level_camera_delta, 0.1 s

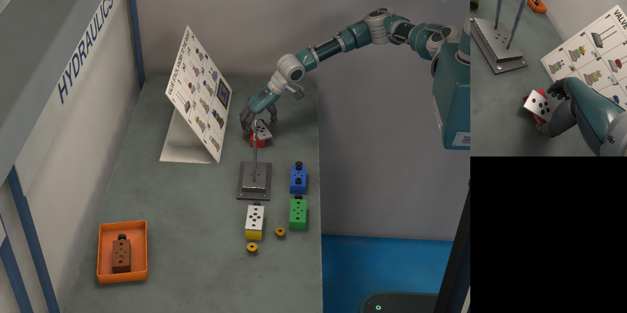R 68 1280 1708, -2 100 6, -93 0 -37, 72, tips 15 3 124, 21 91 126, 4 90 125, -13 91 122, -28 92 108. Base. Camera 1334, -1 64 77, 100 1 0

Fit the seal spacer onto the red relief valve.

R499507501500501500494t500507501i500499500m500498500r500500500l500500500 B500500500
